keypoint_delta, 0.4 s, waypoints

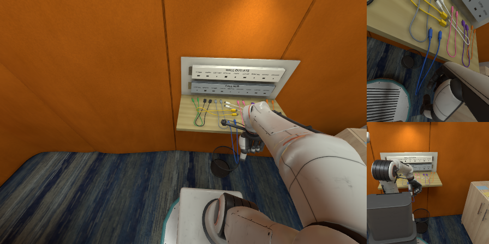R 305 588 285, -3 87 -49, 54 42 73, 7, tips 24 46 155, 25 87 156, 9 62 105, -14 57 94, -31 56 85. Base. Camera 1418, 0 74 67, 100 0 0

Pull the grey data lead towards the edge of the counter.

R482431507505518529497510527t500501500i500498501m500500501r500501500l501500500 B500500500
